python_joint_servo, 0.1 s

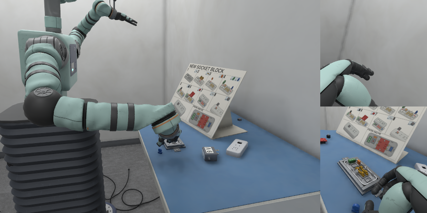R joints 10 68 -10 84 136 -76 -8, 413 -400 43, -24 47 -85, 88 47 1, 7, tips 14 25 91, 15 52 92, 6 37 62. L joints 4 104 49 130 -143 105 -72, 404 354 498, 84 -33 -42, -34 -94 7, 81, tips 13 10 103, 18 -89 104, 3 -89 105. Torso joints 286. Base. Camera 248 -1066 373, 21 94 -28, 98 -22 -1
right.servo_j([0.174, 1.188, -0.174, 1.468, 2.375, -1.332, -0.137])
right.gripper.move(0.007)
right.move_thumb(0.014, 0.025, 0.091)
right.move_index(0.015, 0.052, 0.092)
right.move_middle(0.006, 0.037, 0.062)
left.servo_j([0.070, 1.816, 0.851, 2.270, -2.489, 1.840, -1.265])
left.gripper.move(0.081)
left.move_thumb(0.013, 0.010, 0.103)
left.move_index(0.018, -0.089, 0.104)
left.move_middle(0.003, -0.089, 0.105)
torso.move(0.286)
base.move(0.000, 0.000, 0.000)

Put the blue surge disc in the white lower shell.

right.servo_j([0.187, 1.184, -0.181, 1.438, 2.396, -1.368, -0.153])
right.gripper.move(0.006)
right.move_thumb(0.014, 0.027, 0.091)
right.move_index(0.015, 0.053, 0.091)
right.move_middle(0.005, 0.037, 0.062)
left.servo_j([0.070, 1.816, 0.851, 2.270, -2.490, 1.841, -1.265])
base.move(0.000, 0.000, -0.001)
